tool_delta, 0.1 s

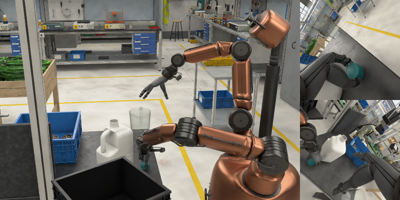R 36 552 1615, 0 100 0, -99 0 -11, 81, tips 13 -11 103, 21 107 95, 3 123 91, -14 118 86. L -23 869 1506, 1 100 -1, 15 -1 -99, 39, tips 13 -13 104, 20 -65 105, 4 -65 105, -8 -36 47. Camera 897, 0 33 94, 100 0 0

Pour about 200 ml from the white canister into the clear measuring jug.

R500500500t500500500i500505496m500500500r500500500 L503501469500500500485t503468491i498518496m500517495r500500500
